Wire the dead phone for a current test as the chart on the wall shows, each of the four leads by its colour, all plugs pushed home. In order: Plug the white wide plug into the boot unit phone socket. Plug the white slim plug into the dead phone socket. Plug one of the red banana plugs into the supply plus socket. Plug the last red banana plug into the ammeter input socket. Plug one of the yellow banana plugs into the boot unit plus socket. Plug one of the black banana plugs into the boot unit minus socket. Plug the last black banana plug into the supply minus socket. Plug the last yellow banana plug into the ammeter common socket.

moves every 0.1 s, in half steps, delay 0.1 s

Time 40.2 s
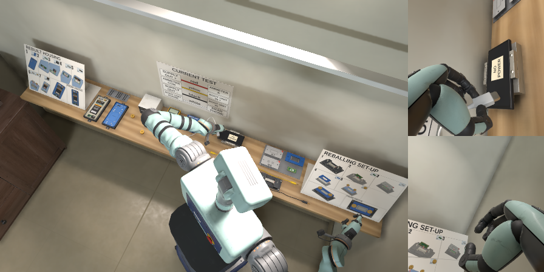C562 R657814321536565567568432529010t515523590i515556592m505537562e594820220 L521878457496595530404505471006t516475590i516450592m506462553e442792425

L433496542528526506500t500494498i501506497
L435498542527524504500t500493497i501507496
L439500541527524501500t500492497
L441502539529524500500t501491497i501508495
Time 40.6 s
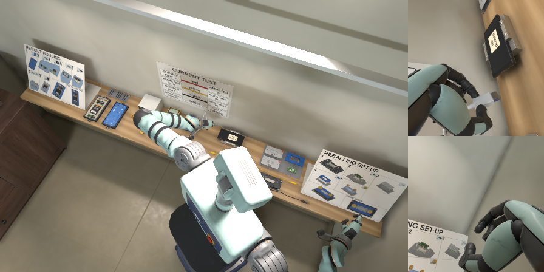C562 R657814321536565567568432529010t515523590i515556592m505537562e594820220 L508877466499588547401505489006t515475590i516450592m506462553e436790420

L444506536529524500500t501490496i502509495
L450510535528522498500
L456512532528522496500
L461514529527524494500
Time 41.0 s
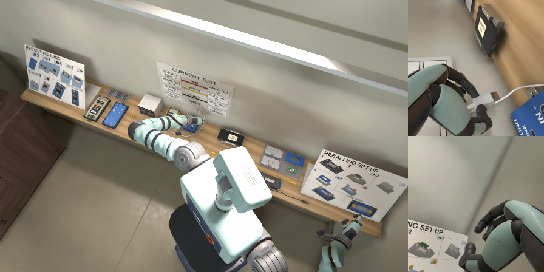C562 R657814321536565567568432529010t515523590i515556592m505537562e594820220 L496878475510576564401506509005t515474590i516450592m506462553e431799409

L468518525527524492500t501494497i500507496m500500499
L476522521527524492500t501495498i499506497
L483524518523522493500t501496499i499505498
L492526512515514495500i500504498
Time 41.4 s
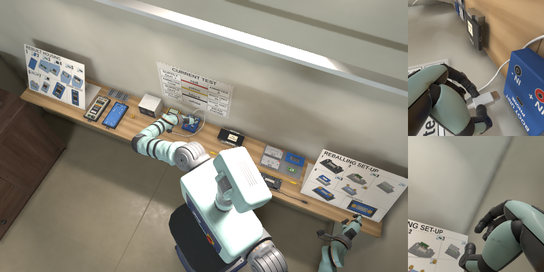C562 R656814321536565567567432529010t515523590i515556592m505537562e594820220 L489882481527561575405507529005t516474590i516450592m506462553e434814402

L498520509509506496500m500500501
L501506504504502499500
L502498500
hold
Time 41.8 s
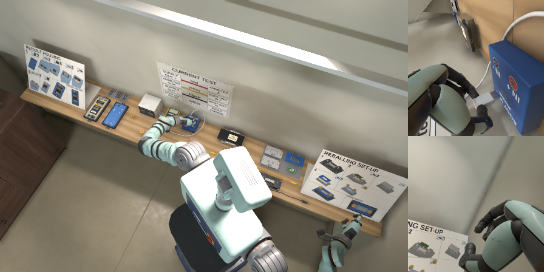C562 R657814321536565567568432529010t515523590i515556592m505537562e594820220 L488886483535553577407507537006t516475591i516450592m506462553e439820402

hold
hold
hold
L504498499
